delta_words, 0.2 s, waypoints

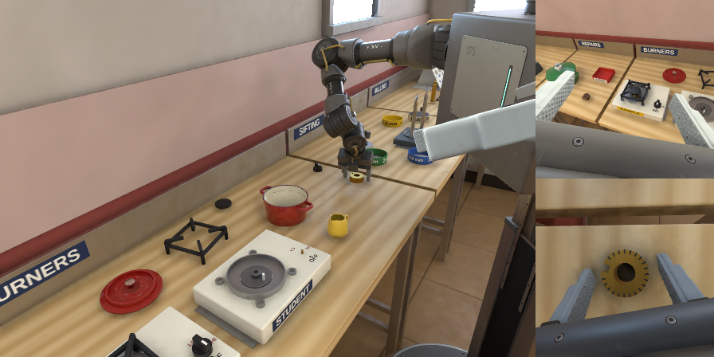R 287 594 1166, 19 89 41, 91 0 -42, 72. L 124 106 264, -93 31 20, 31 34 89, 110. Camera 1464, -3 45 89, 100 6 0

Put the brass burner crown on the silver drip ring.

R right 0 close 40 L right 0
